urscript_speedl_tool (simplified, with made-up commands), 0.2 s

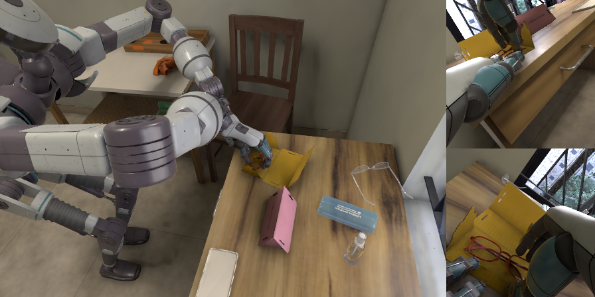R 41 767 678, 17 97 -16, 87 -22 -44, 47, tips 22 25 153, 30 92 154, 6 92 155. L -49 847 831, 3 94 -33, -65 27 71, 37, tips 73 -128 91, 37 -178 119, 7 -194 119. Base. Camera 1548, -7 71 70, 100 10 0

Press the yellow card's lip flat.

right: speedl(in_tool([0.003, 0.007, -0.026, 0.02, 0.02, 0.01]), a=5)
right: rq_move(143)
right: set_thumb([-0.004, -0.006, 0.002])
right: set_index([0.000, 0.000, 0.000])
right: set_middle([0.000, 0.000, 0.000])
left: speedl(in_tool([-0.001, 0.000, 0.002, 0.00, 0.00, 0.00]), a=5)
left: rq_move(206)
left: set_thumb([0.000, 0.000, 0.000])
left: set_index([0.000, 0.000, 0.000])
left: set_middle([-0.003, 0.005, 0.001])
set_base([0.000, 0.000, 0.00])
